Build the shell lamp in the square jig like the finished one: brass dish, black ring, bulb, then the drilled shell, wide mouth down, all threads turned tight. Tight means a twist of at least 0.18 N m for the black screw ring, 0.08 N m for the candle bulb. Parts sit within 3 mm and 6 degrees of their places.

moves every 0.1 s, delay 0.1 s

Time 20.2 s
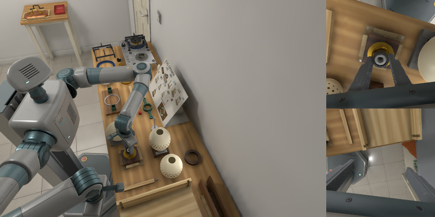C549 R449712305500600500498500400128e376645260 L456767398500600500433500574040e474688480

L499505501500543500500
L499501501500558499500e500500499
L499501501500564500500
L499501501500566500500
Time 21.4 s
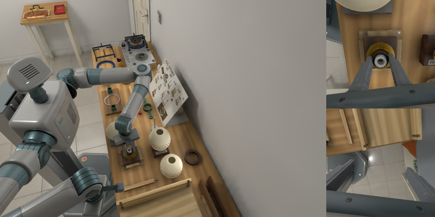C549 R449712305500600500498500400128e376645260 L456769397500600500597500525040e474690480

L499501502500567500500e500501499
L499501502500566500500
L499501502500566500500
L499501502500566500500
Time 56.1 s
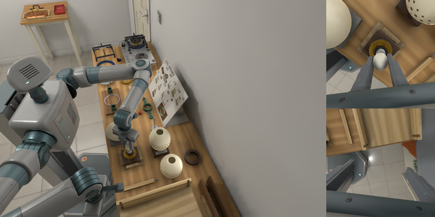C549 R449712305500600500498500400128e376645260 L456756397499600500582500443034e473683481

L499501503500566500500
L500501502500566500500e501508498
L500501502500566499500
L500501502500566499500
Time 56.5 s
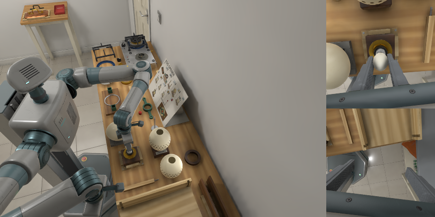C549 R449712305500600500498500400128e376645260 L456757397499600500518500402034e474685480

L500501502500566499500
L500501502500567500500
L500501502500567500500e500506498
L500501502500566500500
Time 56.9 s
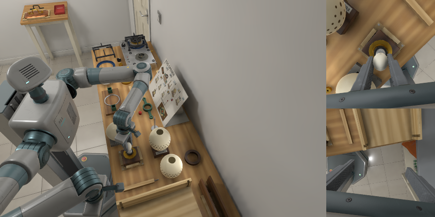C549 R449712305500600500498500400128e376645260 L456757398500600500443500418034e474688480

L500501502500566500500
L500501502500566500500
L499501502500563500500
L499501502500545500500
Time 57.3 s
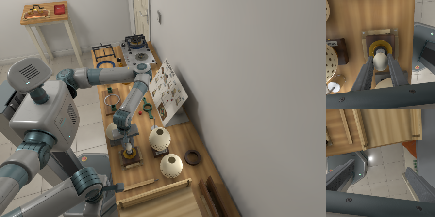C549 R449712305500600500498500400128e376645261 L456757398500600500402500481034e474690481

hold
hold
hold
hold
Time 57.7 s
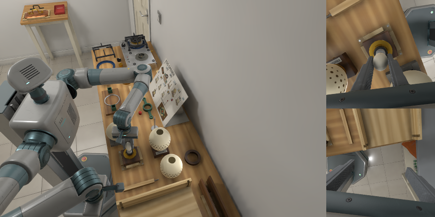C549 R449712305500600500498500400128e376645261 L456757398500600500400500501034e474690481

L499500501500492500510e500496499
L499500501500481500500
L499500501500462500500
L499500501500447500500
L499499501500436500500
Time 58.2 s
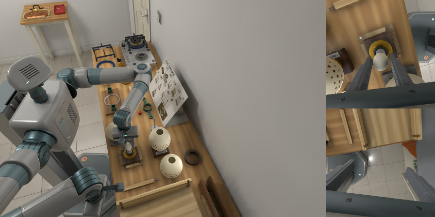C549 R449712305500600500498500400128e376645260 L456757398500600500404500474044e474689480

L499499501500432500500
L499499501500430500500e499492498
L499499501500430500500
L499499501500430499500
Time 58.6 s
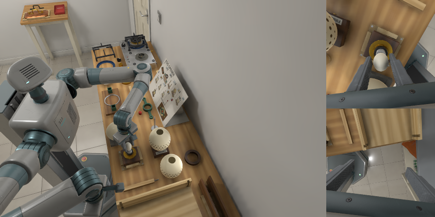C549 R449712305500600500498500400128e376645260 L456757398500600501452500412044e474687480

L498499501500430500500
L498499501500430500500
L499499501500430500500
L499499501500430500500e499491499
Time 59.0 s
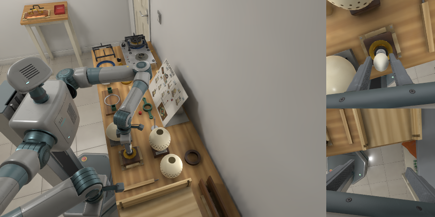C549 R449712305500600500498500400128e376645260 L456757398499600500533500406044e474685481

L499499501500430500500
L499499501500430500500
L499499501500430500500
L499499501500431500500
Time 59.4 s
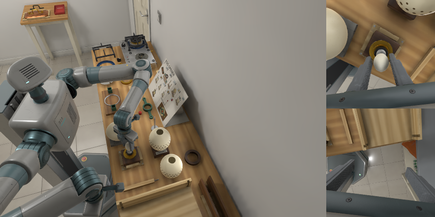C549 R449712305500600500498500400128e376645260 L456757398499600500592501461044e473682481

L499499501500431500500e498489498
L499499501500431500500
L499499501500430500500
L499499501500430500500
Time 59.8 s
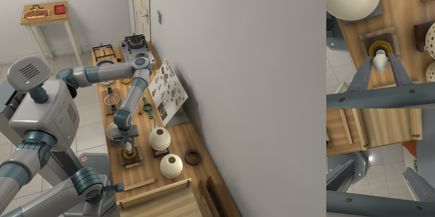C549 R449712305500600500498500400128e376645260 L456757398500600500587500550044e473678480

L499499501500430500500
L499499501500430500500
L499499501500430500500e498488498
L499499501500430500500
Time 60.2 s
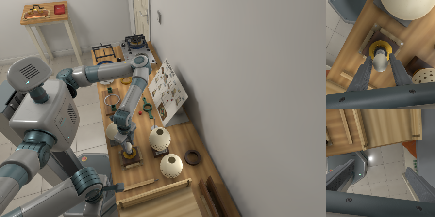C549 R449712305500600500498500400128e376645260 L456757398500600500531500595044e472675480

L499499501500430500500
L499499501499430500500
L499499501499434500500e497489498
L499499501500454500500
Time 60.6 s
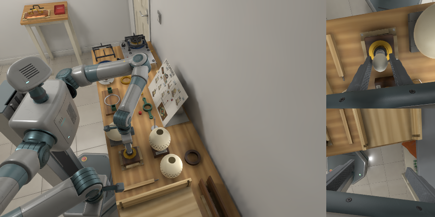C549 R449712305500600500498500400128e376645260 L456757398500600500451500587044e471671479

L499499501500476500500
hold
hold
hold
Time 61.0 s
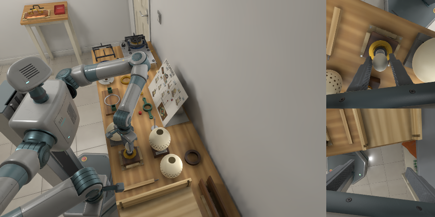C549 R449712305500600500498500400128e376645260 L456757398500600500426500568044e471669479

L499499501500508500487
L499499501500519500500
L499499501500538500500
L498499502500554500500
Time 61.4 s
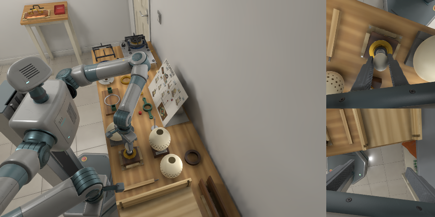C549 R449712305500600500498500400128e376645260 L456757397500600500436500577034e471671479

L498499502500565500496e503512502
L498499502500569500500
L498499501500570500500
L498499501500570500500
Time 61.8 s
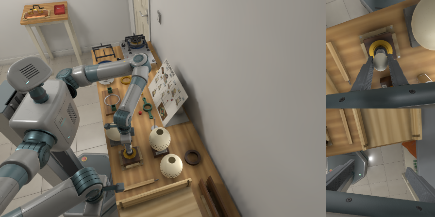C549 R449712305500600500498500400128e376645260 L456757398500600499515501599034e472675480

L498500501500570500500e502511500
L498499502500570500500
L498499502500570500500
L498500502500570500500
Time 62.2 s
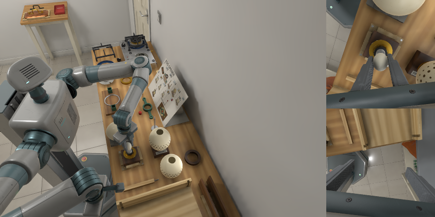C549 R449712305500600500498500400128e376645260 L456757398500600499583500555034e473678481

L499500502501570500500
L499500502501570500500e502510500
L499500502501569500500
L499500502500569501500
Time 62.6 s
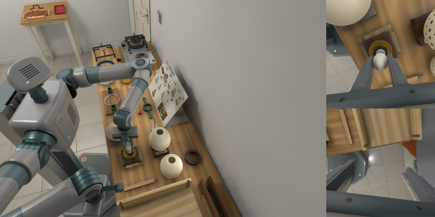C549 R449712305500600500498500400128e376645260 L456757397500600500597500476034e473682481

L499500502500570501500
L499499502500570501500e501508499
L499499502501570500500
L499499502501570499500
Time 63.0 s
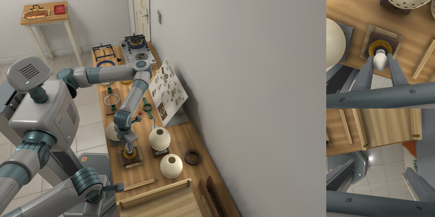C549 R449712305500600500498500400128e376645260 L456757397499600500556500417034e474685481

L499499502501570499500
L499499502500570500500
L499499502500570500500e500504499
L499499502500570500500
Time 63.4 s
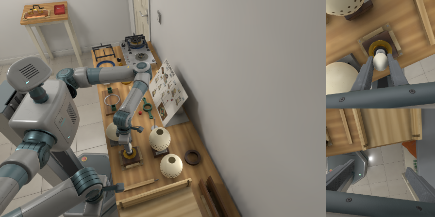C549 R449712305500600500498500400128e376645260 L456757397500600500477500403034e474688480

L499499502500569500500
L499499502500569500500
L499499502500570500500
L499499501500566500500e501506500
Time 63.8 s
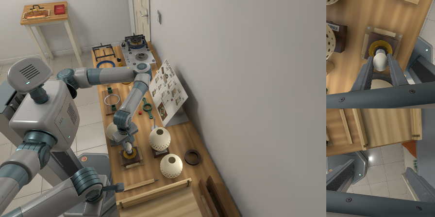C549 R449712305500600500498500400128e376645260 L456757398500600500413500451034e474689481

L499499501500547500500
hold
L499499501500508500500
hold
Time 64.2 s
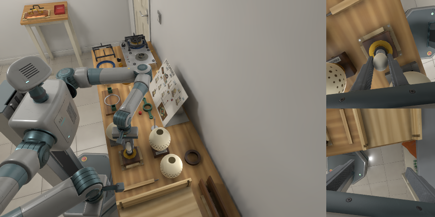C549 R449712305500600500498500400128e376645260 L456758398500600500400500500034e474690480

hold
L499499502500491500510
L499499502500481500500
L499499501500462500500
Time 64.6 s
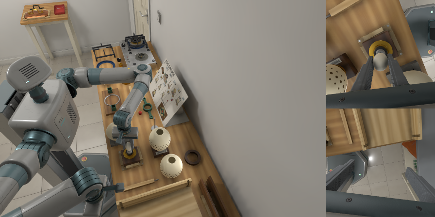C549 R449712305500600500498500400128e376645260 L456758398500600500400500497044e474690481

L499499501500446500500e499495498
L499499500500435500500
L499499501500431500500
L499498501500431500500
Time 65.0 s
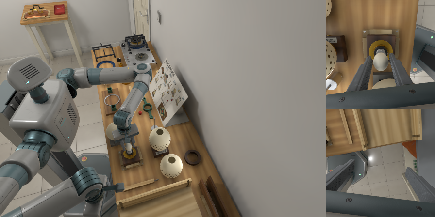C549 R449712305500600500498500400128e376646261 L456758398500600501421500439044e474688480

L499499502500430500500
L499500501500430500500
L499500501500430500500e500493500
L499499501500430500500
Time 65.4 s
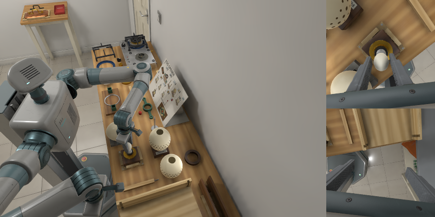C549 R449712305500600500498500400128e376645260 L456758398499600500502500400044e474687481

L498499501500430500500
L498500501500430500500
L499499501500431500500e498492497
L499499501500431500500
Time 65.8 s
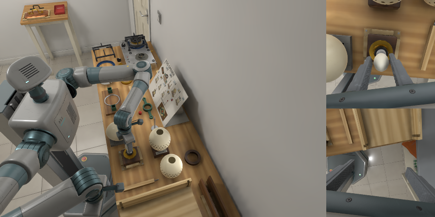C549 R449712305500600500498500400128e376645260 L456758398499600500568500427044e474684481

L499499501500430500500
L499499501500430500500
L499499501500430500500e499490499
L499499501500430500500
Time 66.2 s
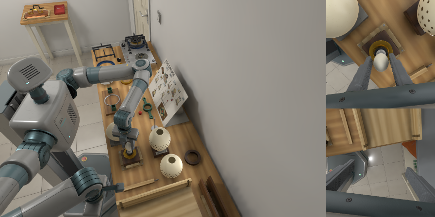C549 R449712305500600500498500400128e376645260 L456758398500600500600500501044e473681481

L499499501500430500500
L499499501500430500500
L499499501500431500500
L499499501500431500500e498489498
